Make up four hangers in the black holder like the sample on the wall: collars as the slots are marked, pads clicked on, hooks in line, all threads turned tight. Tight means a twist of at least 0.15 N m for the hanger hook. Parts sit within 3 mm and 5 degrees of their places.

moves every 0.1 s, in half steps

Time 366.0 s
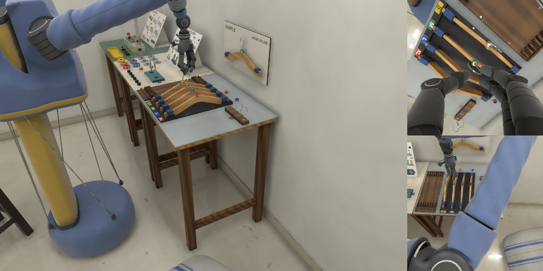C533 R477653673500600500550500586020t500478677i515521678m485520678e474531571

hold
R496498501500500500500
R496496501500488500500
R497496503500452500500
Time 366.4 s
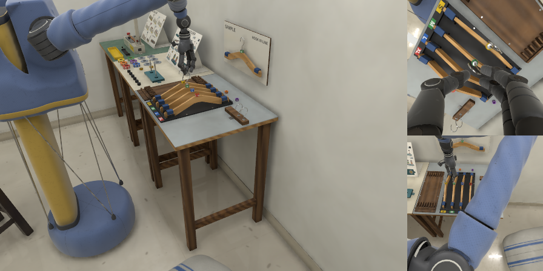C533 R477653673500600500547500588020t500478677i515521678m485520678e474531571

R500498506500420500500e494484513
R498498507498406501500
R496496508500402500500e489476516
R496498508500400500500
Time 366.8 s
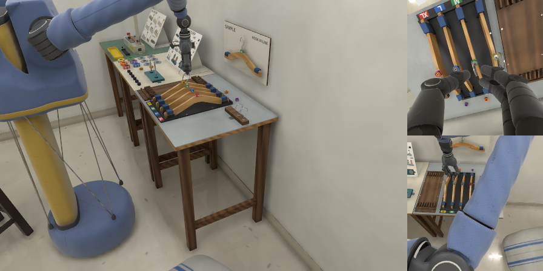C533 R477654674500600500484500599020t500478677i515521678m485520678e472526574

R496498508500398500500e491478516
R494496506500398500500
R491498505500400500500e488476515
R491498505500402500500e487474517
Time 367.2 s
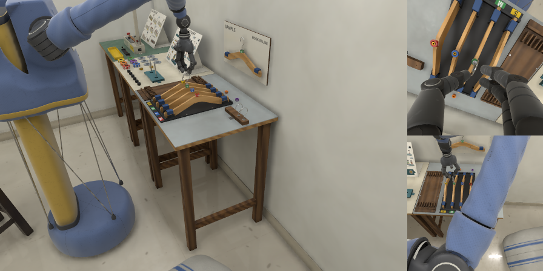C533 R476654676500600500421500561020t500478677i515521678m485520678e470520577

R491496503498402501500e487476519
R491496503500400500500e487476513
R490498501501400502500e487476511
R491498499501398502500e485476513
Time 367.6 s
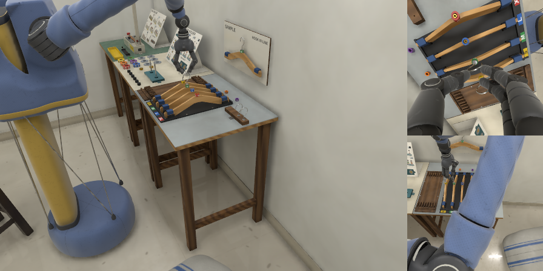C533 R475654676500600500400500492020t500478677i515521678m485520678e466514581

R491496499500400500500
R491504499500410500500e504508501
R491512499500424500500e528548482
R495526497500450500500e533562485
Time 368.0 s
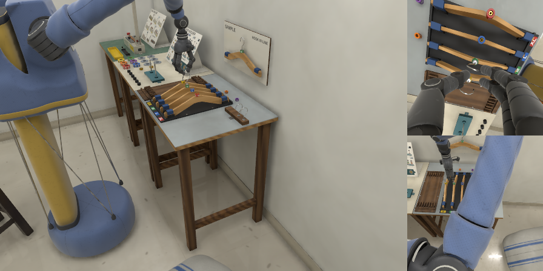C533 R473655676500600500427500432020t500478677i515521678m485520678e467515581

R497536499
R499528503500526500500
R500512506499568498500
R501502504499592498500e516534492
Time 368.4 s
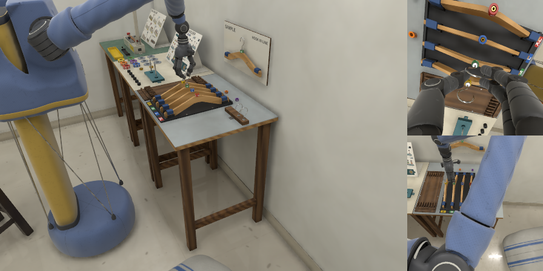C533 R474661676500600500418500443020t500478676i515521678m485520678e471523580

R503498503500600500500
R503498503502600499500e513532489
R504500501499600498500
R503498501499598498500
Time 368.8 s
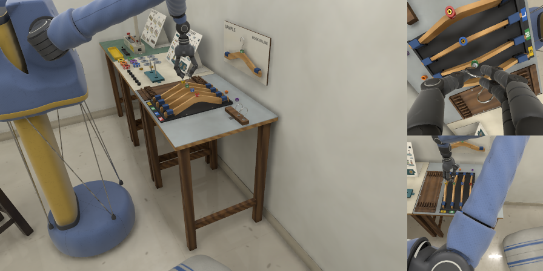C533 R475661676500600500401500513020t500478677i515521678m485520678e474529578

R504498499500598500500e511532490
R503498497500598500500
R503498497500596500500e506516492
R501498497499592498500e503506495
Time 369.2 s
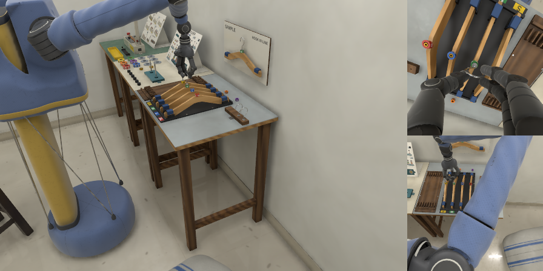C533 R477661676499600500435499576020t500478677i515521678m485520678e475534575

R499496496499590498500
R498498494500592500500t500501500e508526487
R498498494500596500500
R496498495499598498500
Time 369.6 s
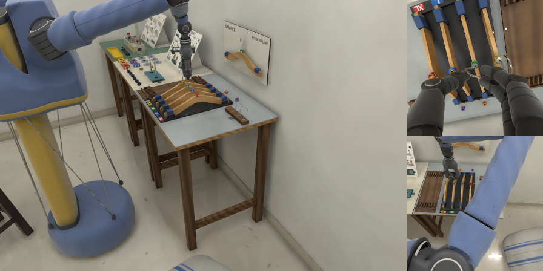C533 R477661674500600500498500600019t500479676i515521678m485520678e477538573

R496498493499598498500e509528489
R494498494500598500500e507524489
R492498496500598500500t500499500e507524489
R493496498500588500500
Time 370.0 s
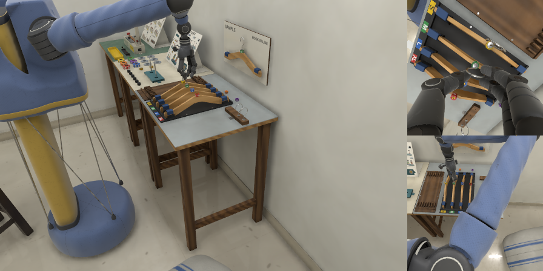C533 R476661673500600500565500576019t500479676i515521678m485520678e478543571

R496490499500534500500e492476503
R499482503500470500500e484446510
R499464504499444498500e485450505
R499456504500442500500e489464497
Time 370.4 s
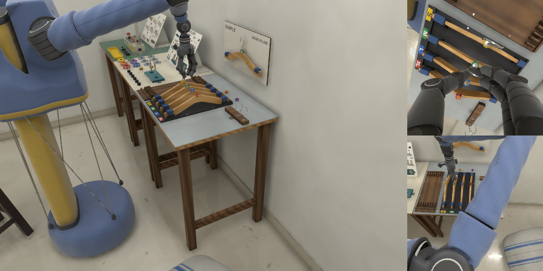C533 R476658673500600500562500578020t500478676i515521678m485520678e476535572

R501466504500430500500e490470501
R502486506500414500500e491474509
R500498506498408501500
R499496509498410501500
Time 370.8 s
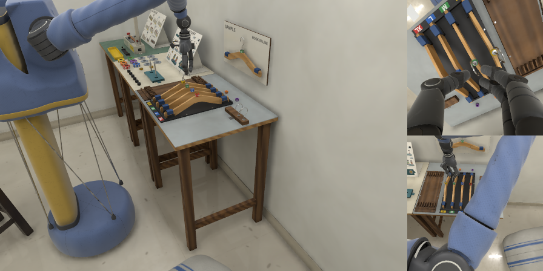C533 R477654674500600500508500600020t500478676i515521678m485520678e473528573

R496496508500410500500e500500506
R494498506500406500500
R493498504500402500500
R492498507500402500500e490478514
